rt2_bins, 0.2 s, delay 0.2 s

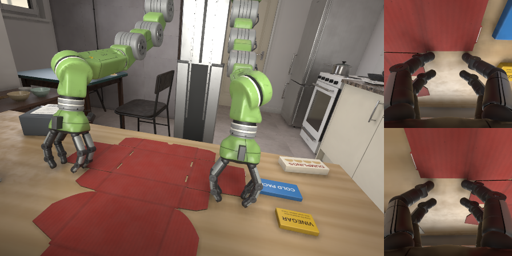R 736 -215 771, 26 0 -97, -1 100 0, 46, tips 18 -31 147, 18 31 147, -18 31 147, -18 -31 147. L 730 231 771, 26 0 -97, -2 100 0, 46, tips 18 31 147, 18 -31 147, -18 -31 147, -18 31 147. Base. Camera 1121 180 1103, -91 -15 -40, -20 98 9

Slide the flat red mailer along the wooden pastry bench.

0 97 128 128 128 133 127 162 128 128 128 128 128 128 128 128 128 128 128 128 97 128 127 128 134 126 162 128 128 128 128 128 128 128 128 128 128 128 128 128 128 128
